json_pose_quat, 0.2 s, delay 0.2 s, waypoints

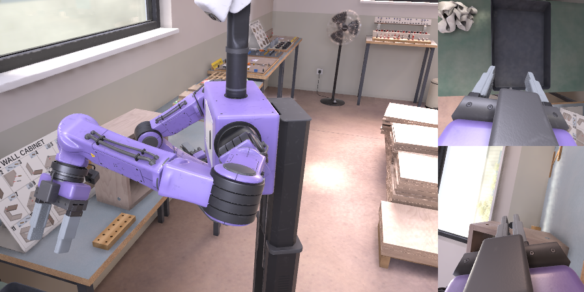R 183 -470 946, 49 -82 29, -6 -36 -93, 12. L 487 427 1174, 31 41 -86, 81 -59 1, 67. Base. Camera 239 1074 1663, -12 -90 -42, -99 12 1
{"right": {"position": [0.183, -0.470, 0.946], "rotation": [0.120, -0.225, 0.554, -0.793], "gripper": 0.012}, "left": {"position": [0.487, 0.427, 1.174], "rotation": [0.118, -0.860, -0.436, -0.239], "gripper": 0.067}, "base": [0.000, 0.000, 0.000]}

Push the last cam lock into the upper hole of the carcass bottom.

{"right": {"position": [0.184, -0.568, 1.005], "rotation": [0.348, -0.356, 0.422, -0.758], "gripper": 0.000}, "left": {"position": [0.486, 0.427, 1.174], "rotation": [0.119, -0.859, -0.435, -0.242]}, "base": [0.000, 0.000, 0.001]}
